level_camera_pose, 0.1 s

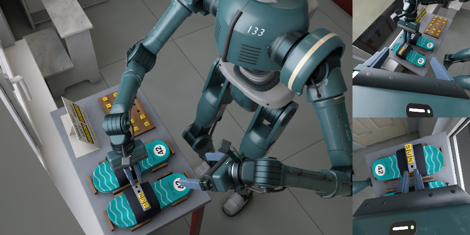R -115 1068 493, 22 89 -41, -88 0 -47, 14. L 65 885 440, -70 62 35, 61 26 75, 110. Base. Camera 1179, 1 83 56, 100 -1 0
R471767373522589459412500453014 L516721360430562535561526575110 B500500500

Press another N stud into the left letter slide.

R471767373522588459412500453000
